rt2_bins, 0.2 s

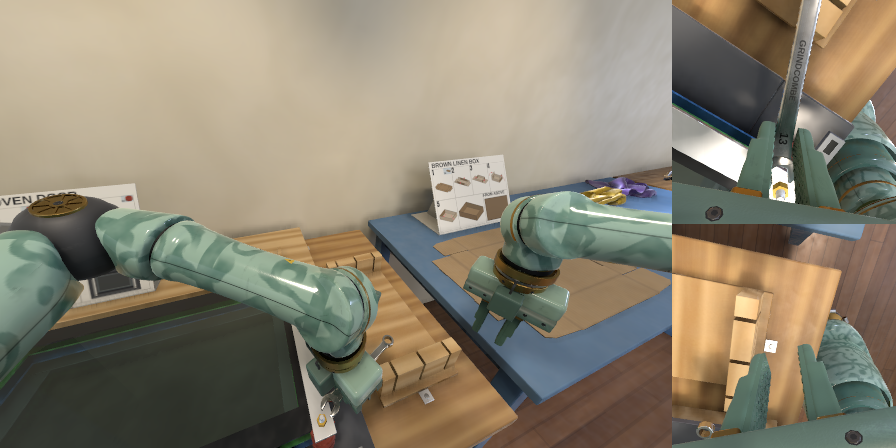R 438 -263 187, 0 0 -100, -72 -69 0, 24. L 377 -12 131, 7 -6 -100, -77 -64 -1, 16. Base. Head 0 30. Camera 196 0 536, 87 0 -50, 0 -100 0

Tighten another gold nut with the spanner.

0 128 128 128 128 128 128 200 126 128 127 128 128 123 254 128 128 128 128 128
